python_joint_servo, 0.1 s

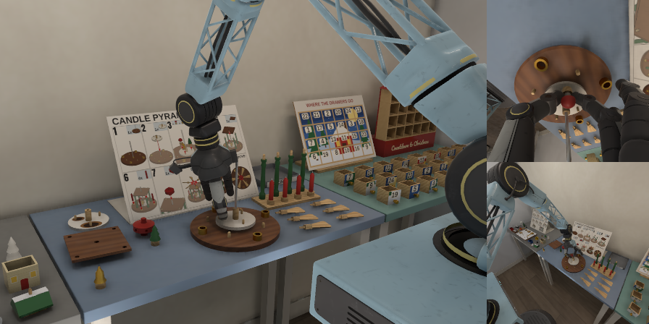R joints -17 43 -12 102 -7 39 41, 718 31 64, -3 -22 -97, 89 -46 8, 11, tips 0 -19 175, 30 95 176, 0 15 177, -30 95 176. Torso joints 454. Camera -199 604 534, 78 -54 -30, -56 -83 3
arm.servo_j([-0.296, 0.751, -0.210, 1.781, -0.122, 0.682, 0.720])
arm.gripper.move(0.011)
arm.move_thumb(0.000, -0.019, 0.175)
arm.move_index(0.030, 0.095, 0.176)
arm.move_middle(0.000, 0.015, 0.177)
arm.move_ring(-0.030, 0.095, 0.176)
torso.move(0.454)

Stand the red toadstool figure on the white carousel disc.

arm.servo_j([-0.295, 0.753, -0.209, 1.787, -0.121, 0.666, 0.721])
arm.gripper.move(0.000)
arm.move_thumb(0.000, -0.010, 0.171)
arm.move_middle(0.000, 0.002, 0.171)
arm.move_ring(-0.030, 0.095, 0.177)
